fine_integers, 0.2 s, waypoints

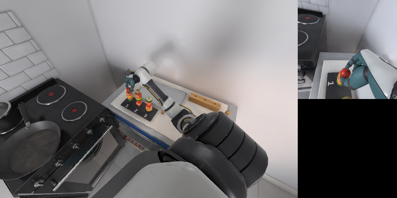R 522 -310 162, 6 38 -92, 99 -16 -1, 15, tips 15 24 124, 15 64 126, 7 44 67, -10 41 59, -22 41 53. Base. Head -43 50. Camera 48 -57 688, 47 -43 -77, -68 -73 0
52237,-31020,16237,-21736,-18386,-4317,1467,1508,2444,12438,1498,6446,12552,691,4376,6714,-964,4141,5869,-2176,4070,5342,0,0,0,-7453,8799

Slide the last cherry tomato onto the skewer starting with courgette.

52279,-30997,15619,-21751,-18399,-4318,50,1515,3166,12279,1581,5775,12396,682,4374,6701,-968,4153,5858,-2150,4073,5331,2,3,1,-7450,8798
